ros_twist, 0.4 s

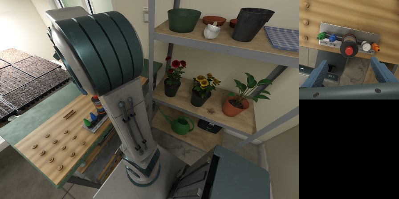R 446 -99 1090, 0 0 -100, 39 -92 0, 85. Base. Camera -33 85 1459, 37 -55 -75, -83 -56 0

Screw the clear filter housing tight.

finished: true
